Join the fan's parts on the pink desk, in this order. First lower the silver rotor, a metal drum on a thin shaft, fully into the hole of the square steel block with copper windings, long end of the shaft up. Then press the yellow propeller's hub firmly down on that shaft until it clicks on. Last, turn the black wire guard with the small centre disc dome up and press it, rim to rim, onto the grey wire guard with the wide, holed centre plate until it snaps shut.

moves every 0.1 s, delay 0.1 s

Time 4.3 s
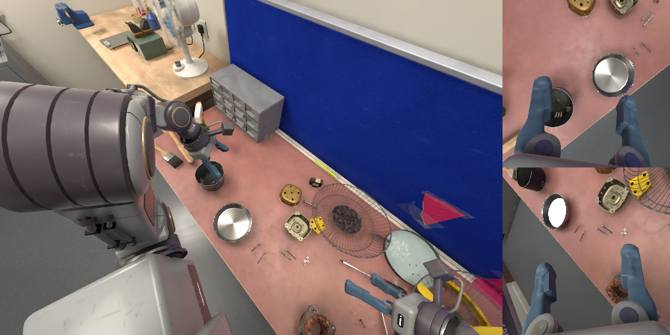C560 R559607245457576548590542514072e553544164 L480604316542591497483505402072e470524268 E561559

E388510
E363512
E347513
E341514
E346513
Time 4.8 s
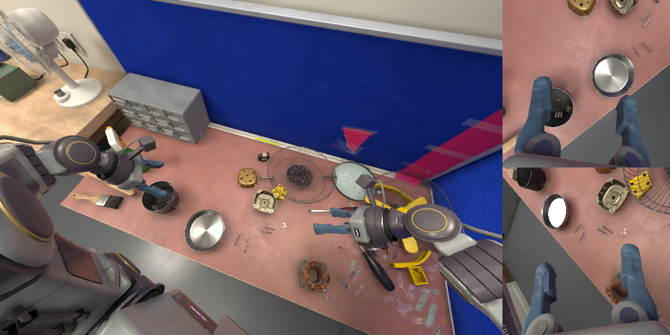C561 R545609273439576522572542555072e577546199 L441606298538591518532505405072e455527251 E528562

E361512
E385510
E416507
E451504
hold
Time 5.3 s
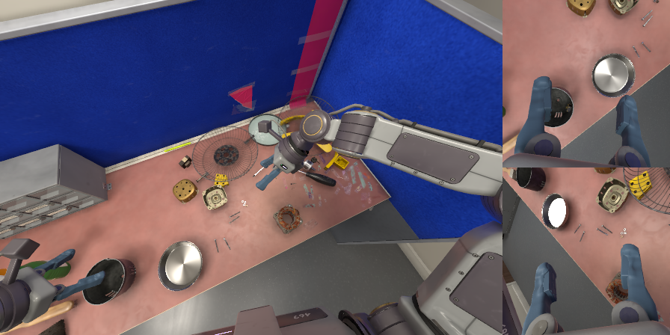C566 R507609291440576476517542589072e581547258 L413607240517591539587505451072e455527215 E488565

hold
hold
hold
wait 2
B500500501
B503498507
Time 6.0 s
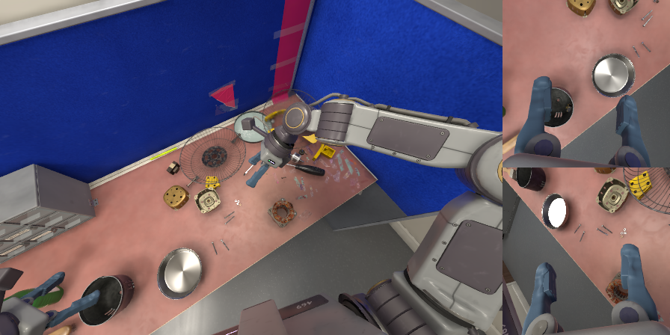C566 R499603297444576468505542591072e577541274 L414601233511591541593505464072e458521214 E483566

B505496515
B505496515
hold
hold
hold
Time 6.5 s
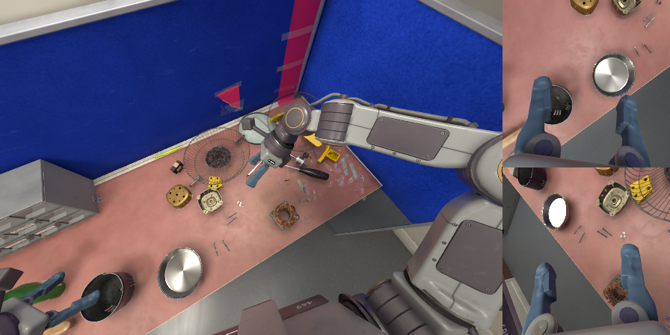C566 R500608293444576468506542591072e578545269 L414605230512591541593505462072e458526210 E483566

hold
hold
R511510511503504491493
R522521522507507483486
R530528531510510476500
R532529532511511474479
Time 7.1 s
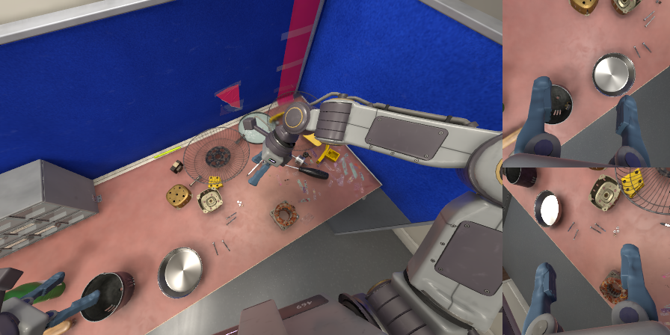C566 R504611296449582473513538591071e576544268 L414605230512591541593505462072e458525210 E483566

R533529533511511473500
R534528533511511473486
R534528533511511474500
R534527532511511474490
R533528532511511474500
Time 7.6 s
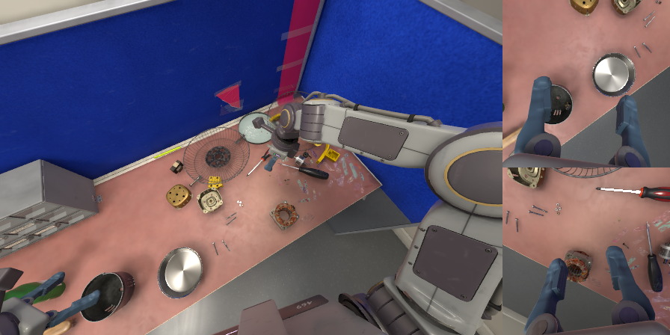C566 R518624310482598492538514591043e561541267 L414605230512591541593505463072e458525210 E483566

R533527532511511473490
R533527533512511473500
R534526532512511473490
R534526532512511473500
R532527530512511473493
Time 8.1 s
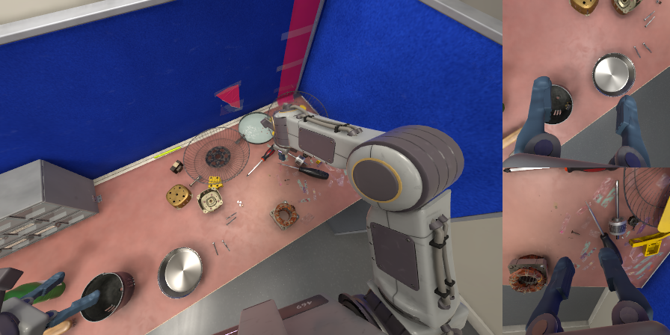C566 R533636324521597508552482583025e543549271 L414605230512591541593505463072e458525210 E483566

R527529526510509476500
R522533521508507481500
R514540514505504489500
R508543507503502494500
R503533502
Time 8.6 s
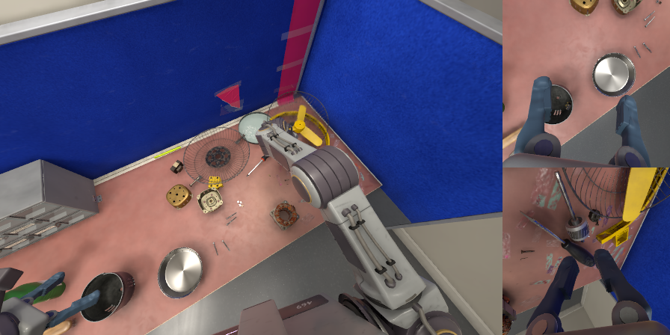C566 R544649335552584514552455573018e531570276 L414605230512591541593505463072e458525210 E483566

hold
hold
R500501501
hold
hold
R501514505
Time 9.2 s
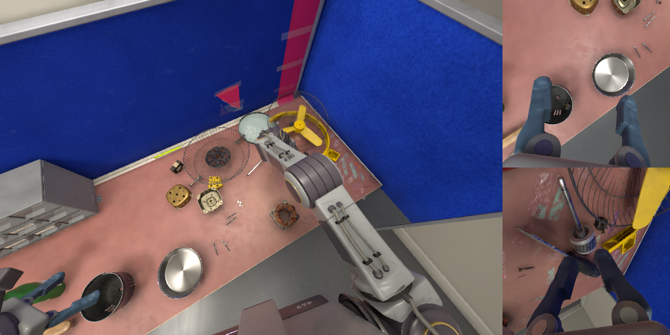C566 R545658335554583515552453572018e530578277 L414605230512591541593505462072e458525210 E483566

R503527509
R505535510
R506534509501500500500
R508529508
R509523506
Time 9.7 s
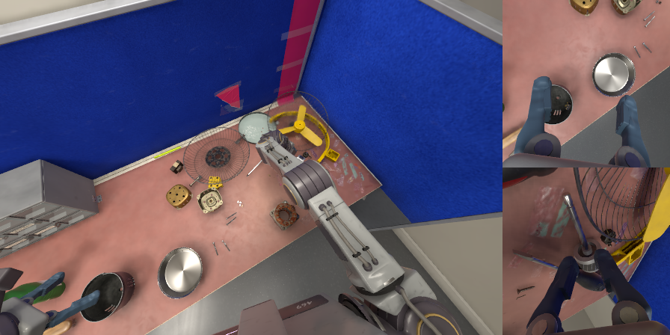C566 R546667339554583515552453572018e531590279 L414605230512591541593505462072e458525210 E483566

R507517505
R502513504500500500497
R494509504
R488506504500500501496
R489502503
